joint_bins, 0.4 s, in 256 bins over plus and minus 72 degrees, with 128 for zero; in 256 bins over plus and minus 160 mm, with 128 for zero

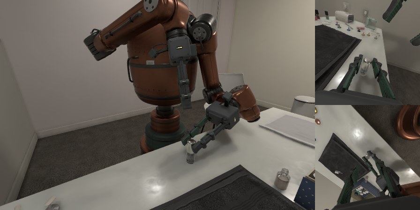R joints 88 -10 -54 71 -120 91 146, 388 352 203, 15 27 -95, -81 -52 -27, 56. L joints -22 3 40 119 -102 67 -66, 404 390 75, 86 -31 -40, -34 -94 0, 37. Torso joints 365. Camera 798 561 367, -73 -58 -36, -61 79 -3

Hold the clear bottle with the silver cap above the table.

128 128 128 128 128 128 128 104 128 126 127 125 129 127 123 69 128
